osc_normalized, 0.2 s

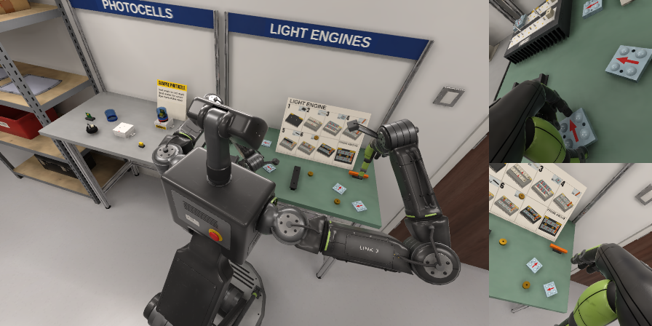R 374 -340 347, 0 1 -100, 100 0 0, 96, tips 15 -12 123, 21 106 124, 4 106 125, -13 107 122, -28 104 102. L 380 88 15, -1 0 -100, -74 -68 1, 28, tips 15 -17 124, 14 -78 125, 6 -44 71, -10 -40 63, -21 -39 57. Base. Camera -316 -264 870, 62 34 -70, 53 -85 5

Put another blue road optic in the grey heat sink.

[0.000, 0.000, 0.000, 0.000, 0.000, 0.000, -1.00, 0.000, 0.000, 0.000, 0.000, 0.000, 0.000, 0.000, 0.000, 0.000, 0.000, 0.000, 0.000, 0.000, 0.000, 0.000, 0.000, 0.002, 0.044, 0.000, 0.000, 0.000, 0.71, 0.000, 0.000, 0.000, 0.000, 0.000, 0.000, 0.000, 0.000, -0.006, 0.000, 0.000, -0.006, 0.004, 0.000, -0.008, 0.000, 0.000, 0.000]
